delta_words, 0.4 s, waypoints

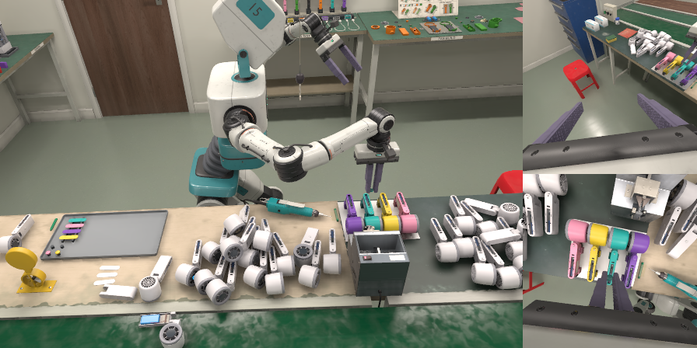R 310 884 1037, 0 100 0, -100 0 -3, 13. L 319 707 1539, 60 71 -38, -54 0 -84, 128. Base. Camera 1752, -4 61 79, 100 6 0

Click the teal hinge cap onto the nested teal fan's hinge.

R left 5 down 12 near 32 cw 1 close 10 L right 0
